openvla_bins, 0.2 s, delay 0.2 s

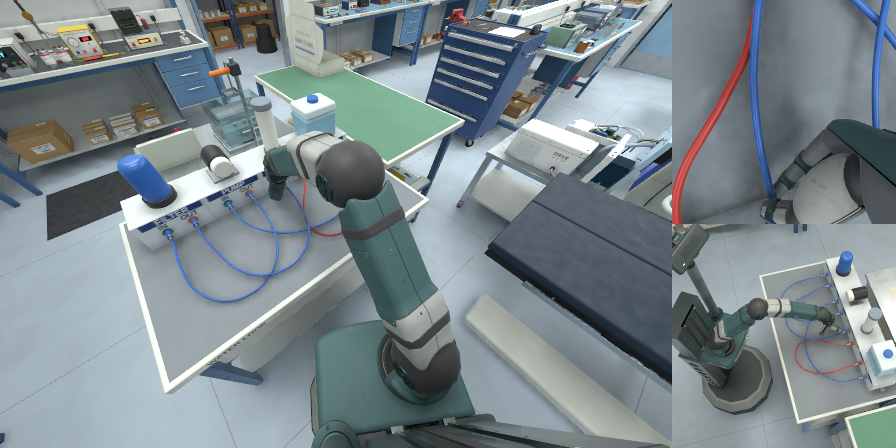R -201 -145 853, -3 -37 93, -44 84 32, 0, tips 16 36 124, 16 56 125, 6 44 68. Base. Camera 632, 0 -61 -79

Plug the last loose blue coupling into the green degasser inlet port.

125 124 130 128 128 128 1 129 133 126 129 124 125 128 128 126 128 128 128
